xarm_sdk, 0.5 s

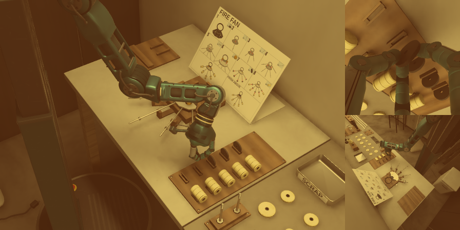R 392 -247 87, 1 0 -100, 77 64 1, 15, tips 0 -11 153, 24 14 153, -7 4 152. Base. Camera 13 -1200 1324, 20 67 -71, 96 -27 1
arm.set_servo_cartesian([392.2, -246.8, 87.2, 179.7, 0.2, 129.4])
arm.set_gripper_position(85)
arm.move_thumb(0.0, -10.9, 153.1)
arm.move_index(24.1, 13.9, 152.8)
arm.move_middle(-7.2, 4.2, 152.3)
base.move(0.0, 0.0, 0.0)

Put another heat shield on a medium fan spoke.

arm.set_servo_cartesian([356.0, -104.7, 94.9, 179.1, 0.3, 173.1])
arm.set_gripper_position(2)
arm.move_thumb(0.0, -0.5, 147.8)
arm.move_index(24.0, 13.7, 152.5)
arm.move_middle(0.6, 0.3, 148.2)
base.move(-0.2, 0.0, 0.0)
